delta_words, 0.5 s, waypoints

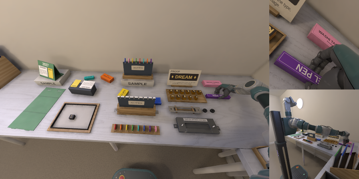R 606 571 449, 0 100 0, 5 0 100, 21, tips 15 29 124, 23 65 125, 6 65 125, -9 40 62, -21 39 56. Base. Camera 594, 0 74 67, 100 0 0

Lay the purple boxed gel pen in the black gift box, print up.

R right 3 up 39 close 15t502514496i499493498m499493497r499501496l500501496 B500500500
